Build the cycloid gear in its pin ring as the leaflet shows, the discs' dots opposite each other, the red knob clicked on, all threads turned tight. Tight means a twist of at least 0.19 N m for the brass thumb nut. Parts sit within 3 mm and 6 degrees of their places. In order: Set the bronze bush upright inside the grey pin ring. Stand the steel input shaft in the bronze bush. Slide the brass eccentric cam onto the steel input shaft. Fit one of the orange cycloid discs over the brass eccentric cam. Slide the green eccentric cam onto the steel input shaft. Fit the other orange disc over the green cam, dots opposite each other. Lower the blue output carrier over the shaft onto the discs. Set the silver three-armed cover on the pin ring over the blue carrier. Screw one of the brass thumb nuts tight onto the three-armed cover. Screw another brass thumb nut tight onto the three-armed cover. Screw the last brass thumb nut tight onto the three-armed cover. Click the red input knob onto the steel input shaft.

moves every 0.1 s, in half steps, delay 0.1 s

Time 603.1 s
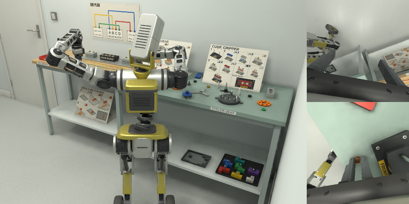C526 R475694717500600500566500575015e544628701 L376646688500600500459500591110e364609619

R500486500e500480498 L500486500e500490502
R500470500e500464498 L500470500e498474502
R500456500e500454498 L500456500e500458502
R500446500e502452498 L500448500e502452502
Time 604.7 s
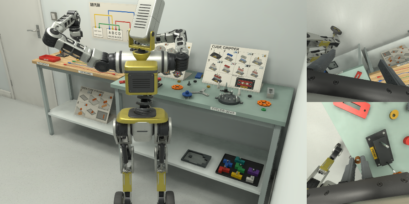C526 R475666717500600500566500575015e544600701 L376619688500600500458500591110e364582619

hold
hold
Re502508502
R500500500e507530507
Re508550511
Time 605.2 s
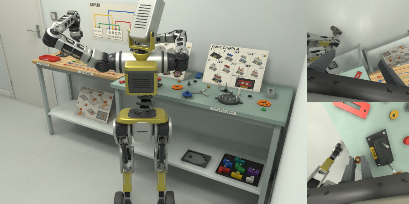C526 R475666717500600500566500575015e544600701 L376619688500600500459500591110e364582619

Re508560511
Re503556508
Re501538504
hold
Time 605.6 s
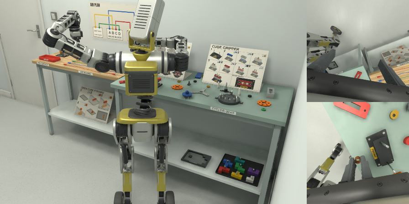C526 R475666717500600500566500575015e545612703 L376619688500600500459500591110e364582619

hold
hold
R530500495500506500500
R565500491500514500500
